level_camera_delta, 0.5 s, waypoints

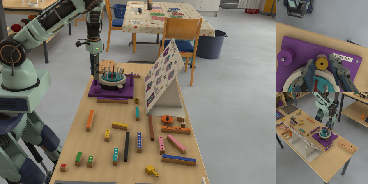R -212 595 1364, 0 100 0, -51 0 86, 33. Base. Camera 686, 2 46 89, 100 -4 0

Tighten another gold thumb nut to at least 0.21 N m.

R500499500500424500500 B500500500
